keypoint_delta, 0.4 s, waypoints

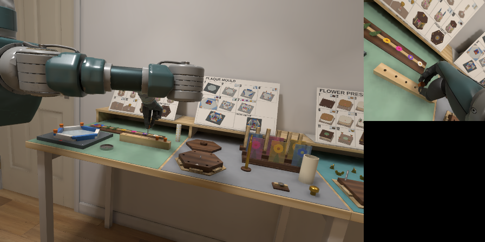R -130 236 958, 1 100 0, 28 -1 96, 7, tips 15 33 124, 25 56 126, 7 55 125, -10 41 57, -22 41 52. Base. Camera 334, 2 20 98, 99 -10 0

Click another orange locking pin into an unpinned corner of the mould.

R415472477499499508500499492t502522492i496486495m499491495r500502499l500500499 B500500500
